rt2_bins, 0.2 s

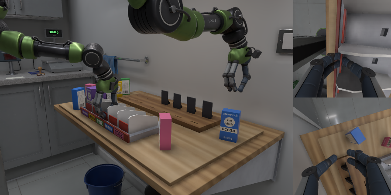R 656 -232 180, -17 -11 -98, -97 21 14, 23, tips 0 -21 146, 12 20 146, -12 20 146. L 302 119 62, -16 1 -99, 99 -1 -16, 0, tips 0 6 144, 12 -8 146, -12 -8 146. Base. Camera -72 -621 338, 60 76 -25, 78 -62 0

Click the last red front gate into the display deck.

0 128 128 128 128 128 128 208 128 128 128 128 128 128 128 128 128 128 128 122 128 128 128 255 128 128 128 128 128 128 128 128 128 128 128 128
